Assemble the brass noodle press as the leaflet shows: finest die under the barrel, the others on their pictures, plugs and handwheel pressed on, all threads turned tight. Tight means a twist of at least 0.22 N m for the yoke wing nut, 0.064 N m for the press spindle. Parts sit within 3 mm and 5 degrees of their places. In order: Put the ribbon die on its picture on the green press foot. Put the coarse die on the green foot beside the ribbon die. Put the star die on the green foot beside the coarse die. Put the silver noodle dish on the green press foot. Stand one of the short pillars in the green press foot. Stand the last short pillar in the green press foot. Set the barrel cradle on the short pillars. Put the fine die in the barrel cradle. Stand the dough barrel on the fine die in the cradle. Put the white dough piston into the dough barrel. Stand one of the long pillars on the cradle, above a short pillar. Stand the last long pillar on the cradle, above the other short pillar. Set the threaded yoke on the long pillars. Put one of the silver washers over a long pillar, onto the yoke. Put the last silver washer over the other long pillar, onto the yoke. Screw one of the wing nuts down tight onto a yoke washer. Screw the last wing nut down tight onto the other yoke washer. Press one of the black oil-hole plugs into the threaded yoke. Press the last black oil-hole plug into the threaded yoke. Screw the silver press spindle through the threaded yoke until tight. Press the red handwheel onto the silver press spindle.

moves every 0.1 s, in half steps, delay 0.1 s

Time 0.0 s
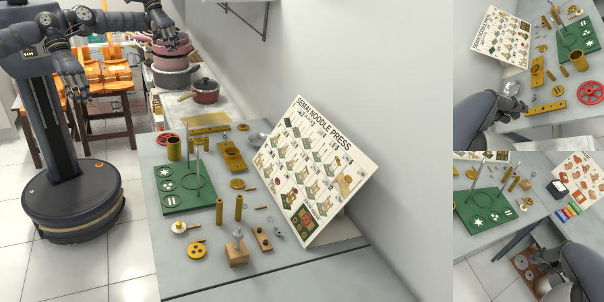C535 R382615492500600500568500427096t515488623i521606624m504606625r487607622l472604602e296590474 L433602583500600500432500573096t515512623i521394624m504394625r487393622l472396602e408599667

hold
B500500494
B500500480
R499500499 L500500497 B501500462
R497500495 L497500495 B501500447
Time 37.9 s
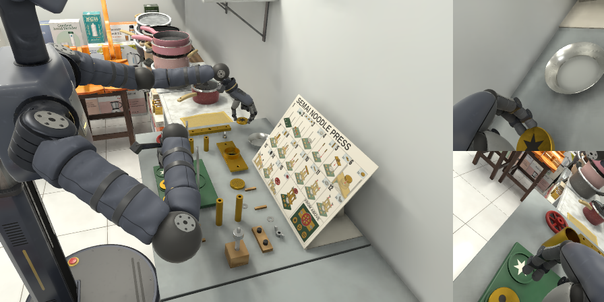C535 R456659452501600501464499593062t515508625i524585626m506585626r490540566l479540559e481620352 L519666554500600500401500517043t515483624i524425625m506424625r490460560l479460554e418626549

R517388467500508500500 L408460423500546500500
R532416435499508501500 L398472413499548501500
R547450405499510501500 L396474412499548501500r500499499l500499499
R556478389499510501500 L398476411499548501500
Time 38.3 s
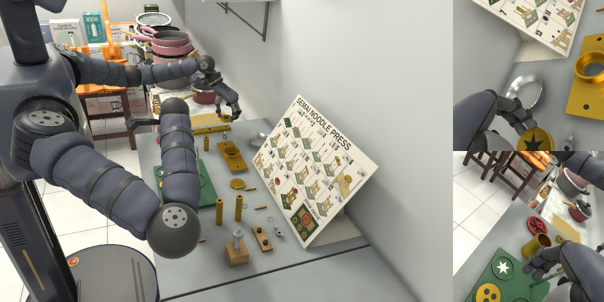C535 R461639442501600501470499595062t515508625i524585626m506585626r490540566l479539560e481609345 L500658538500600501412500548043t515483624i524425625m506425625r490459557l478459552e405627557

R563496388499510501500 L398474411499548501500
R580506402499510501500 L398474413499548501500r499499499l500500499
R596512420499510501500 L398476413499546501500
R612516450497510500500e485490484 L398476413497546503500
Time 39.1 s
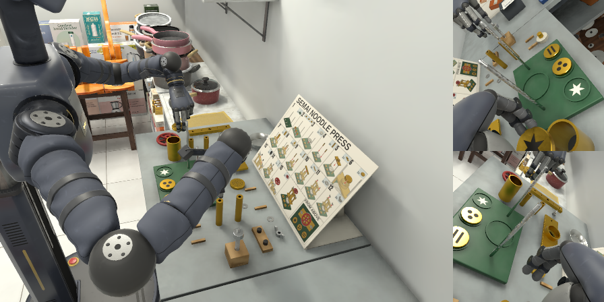C535 R502641416500600501485499599062t515508625i524585626m506585626r490540566l479539560e466602324 L457648500501600501464499593043t515483624i524425625m506425625r490458556l478458551e388627562

R624526512499510499500 L461492376499550501500
R601546510499508499500 L485518379499552501500
R571566508499508499500e525520538 L500550395499550501500
R536568505 L502582435499540501500e537538453
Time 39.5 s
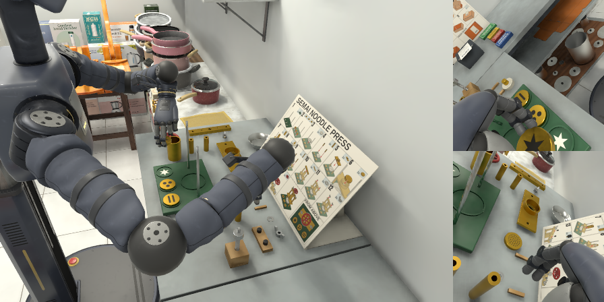C535 R525649417499600500491500600062t515508625i524585626m506585626r490540566l479539560e476608337 L450649475501600501501499600043t515483624i524425625m506425625r490458556l478458551e403632554

R510552504500504497500 L497598473499528501500
R497530503 L497586497500516500500
L499560501499508499500
L500530500
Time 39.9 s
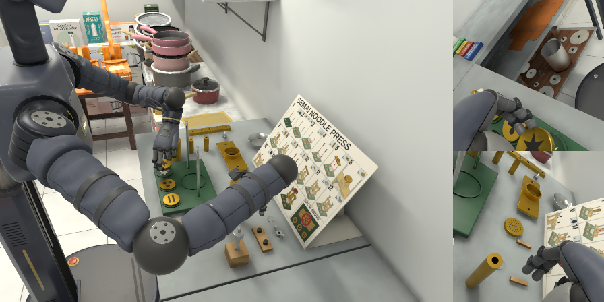C535 R528658418500600500494500600062t515508625i524585626m506585626r490540566l479539560e477611339 L450668469500600501519499598043t515483624i524425625m506425625r490458556l478458551e406640547

hold
hold
hold
L499504501
L499510501501502501500
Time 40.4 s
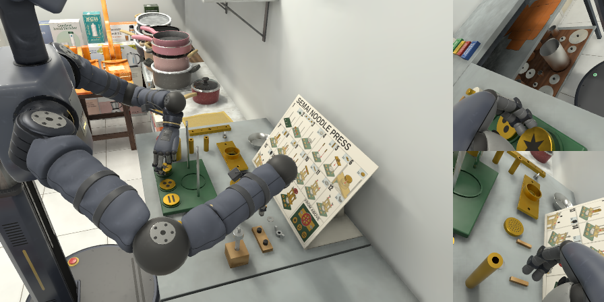C535 R528658418500600500494500600062t515508625i524585626m506585626r490540566l479539560e477611339 L450670469500600500520500598043t515483624i524425625m506425625r490458556l478458551e405641546

L499512501
L499510499
L499508499
hold
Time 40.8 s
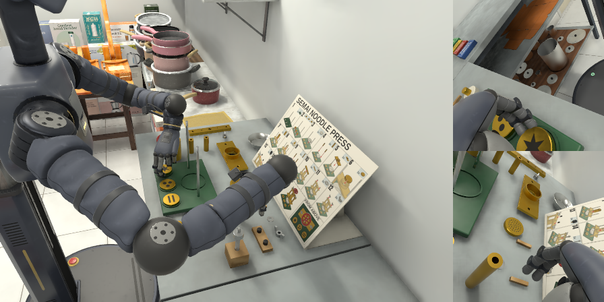C535 R528658418500600500494500600062t515508625i524585626m506585626r490540566l479539560e477611339 L450673469500600500521500598043t515483624i524425625m506425625r490458556l478458551e404642546

hold
Lt502484497i499508499m499507499
Lt501494500i500503500m500502500
Lt500501500i500499500m500499500
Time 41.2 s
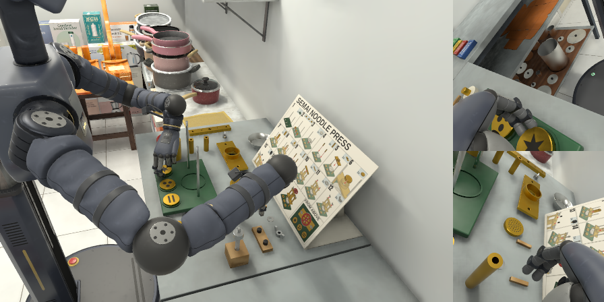C535 R528658418500600500494500600062t515508625i524585626m506585626r490540566l479539560e477611339 L450673469500600500521500598043t516483624i524425625m506425624r490458556l478458551e404642546

Lt499502500i500498500m500498500
Lt499502500i500496500m500496500
L500500500t500503500i500495500m500495501
Lt500505500i500493500m500491501r500500503l501502504
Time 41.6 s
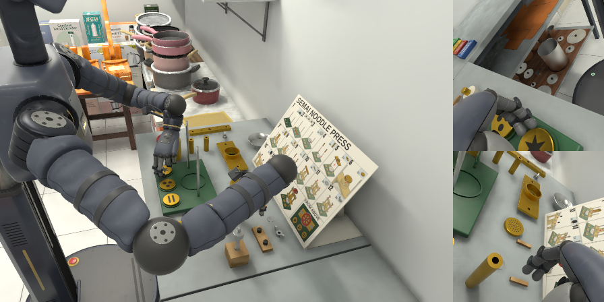C535 R528658418500600500494500600062t515508625i524585626m506585626r490540566l479539560e477611339 L450673469500600500521500598048t516486625i524423626m506424624r490458556l478458551e404642546

Lt500504500m500490501r500501504l500501503
Lm500494501r500500505l501502506
Lt499500500m500499500r500500504l500501503
Lm500502500r500500503l500500503
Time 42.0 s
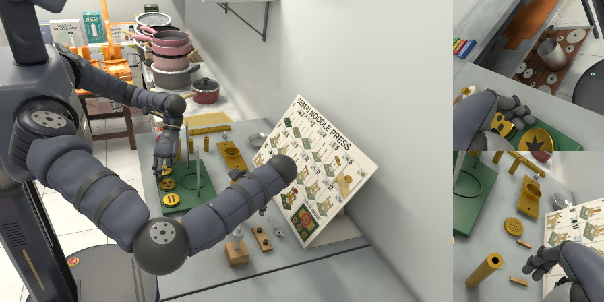C535 R528658418500600500494500600062t515508625i524585626m506585626r490540566l479539560e477611339 L450673469500600500521500598061t515491625i524416626m506414625r490458560l478460555e404642546

Lr500500502l500500502
L500494500r500500502
L500474500499496499500l501500501
L500446500499492499500l501500501
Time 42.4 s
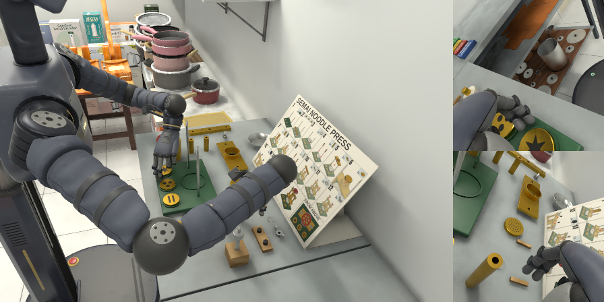C535 R528658418500600500494500600062t515508625i524585626m506585626r490540566l479539560e477611339 L450672469500600500520500598059t515490625i524416626m506416625r490458564l478461558e404642546

L499414504497484500500r500501501l501500501
L499394513493474502500
L497402545489462501500
L497426584487454499500r500501501
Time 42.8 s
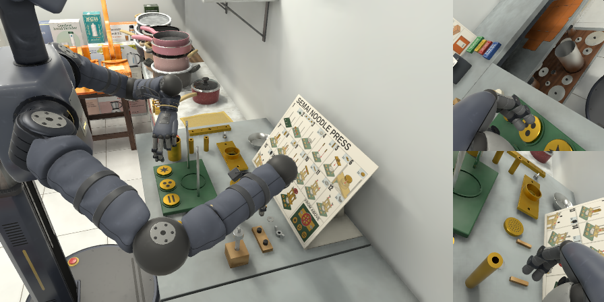C535 R528658418500600500494500600062t515508625i524585626m506585626r490540566l479539560e477611339 L450653471500600496505504600059t515490625i524416626m506416625r490459565l479461559e406637549

L509462610487448496500
L528494619488446495500
L562514602491448495500
L593520579494450492500
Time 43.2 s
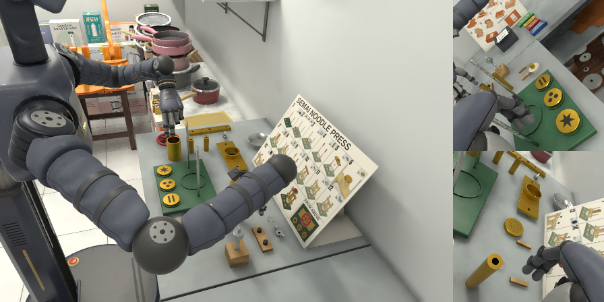C535 R528658418500600500494500600062t515508625i524585626m506585626r490540566l479539560e477611339 L454647494506599489468513594059t515490625i524416626m506416625r490460566l479461559e386630562

R503502497 L612524561497450489500
L616526553495450488500
L615526552495452488500
L617524552494452486500
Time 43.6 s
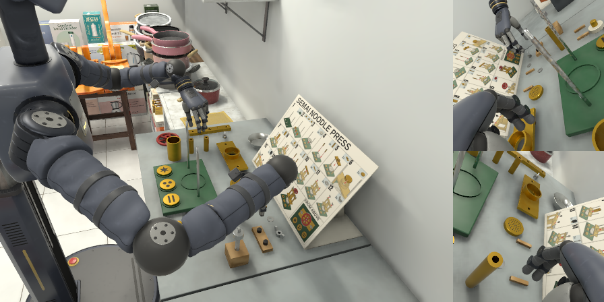C535 R528658418500600500494500600062t515508625i524585626m506585626r490540566l479539560e476611339 L478651507517598488438520576059t515490625i524416626m506416625r490460566l479461559e385632561

L619524550492452485500
L617524549491454486500
L617526549488454486500
L616526550488454486500
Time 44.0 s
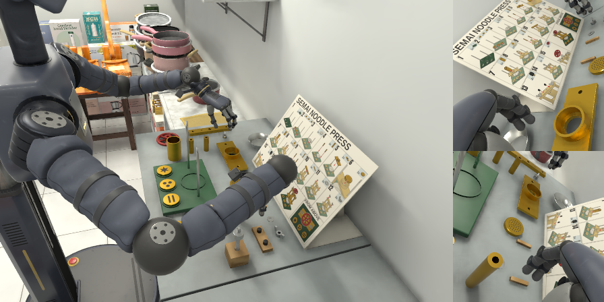C535 R528658418500600500494500600062t515508625i524585626m506585626r490540566l479539560e476611339 L503656518529595489418531549059t515490625i524416626m506416625r490460566l479461559e394637555

L609528547488456486500
L596530540489462488500
L559540524494476492500
L523544507
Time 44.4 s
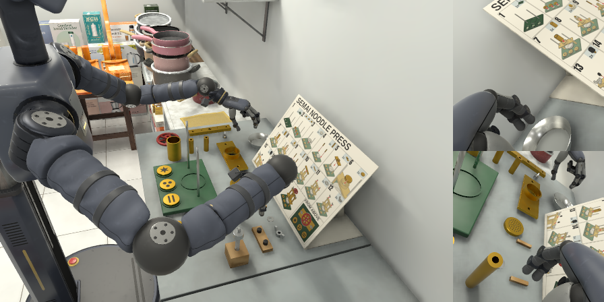C535 R528658418500600500494500600062t515508625i524585626m506585626r490540566l479539560e476611339 L525662528540591491411541520059t515490625i524416626m506416625r490460566l479461559e405642545

L504530498
hold
L501500499
hold
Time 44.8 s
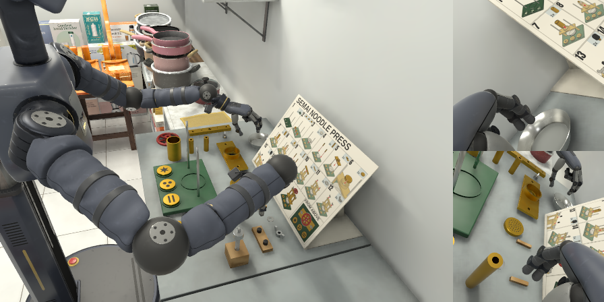C535 R528658418500600500494500600062t515508625i524585626m506585626r490540566l479539560e476611339 L526667528541591491411542519059t515490625i524416626m506416625r490460566l479461559e407644543

L500504500t500497500i500504500m500504500
L500518500t500489500i500512500m500512500
L500534497500498497500i500512500m500512500
L501538499t500489500i499512500m500512500
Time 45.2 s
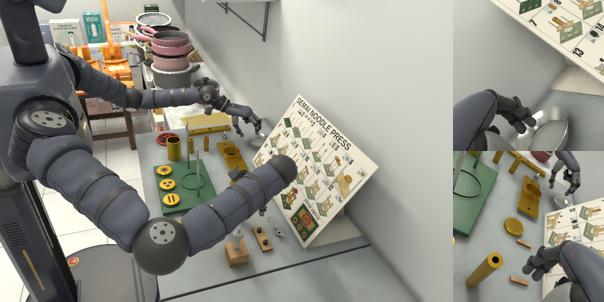C535 R528658418500600500494500600062t515508625i524585626m506585626r490540566l479539560e476611339 L526670528541591492411542519045t515484625i524424626m506424625r490460566l479461559e407644542

L500534500t500490500i499506500m500505500
L500518500t500496500i500506500m500505500
Lt500495500m500504500
L500502500t501495498i500505499m500504499r500500499
